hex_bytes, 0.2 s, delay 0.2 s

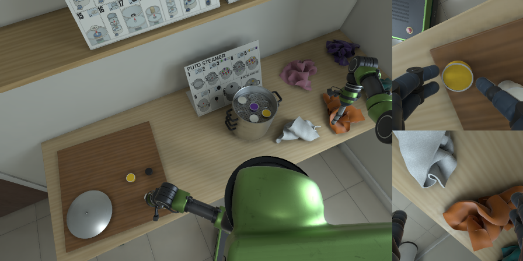R 613 950 563, 1 100 7, 21 -7 97, 126, tips 0 -75 146, 12 74 147, -12 74 147. L -196 1075 148, 9 100 -1, -99 9 8, 45, tips 0 32 145, 12 -31 146, -12 -30 146. Base. Camera 1131, -4 90 43, 100 5 0

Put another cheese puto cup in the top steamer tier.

80080080080080080000080080080080080080080080080080280480C800800800A43800800800800800800800800800800800800
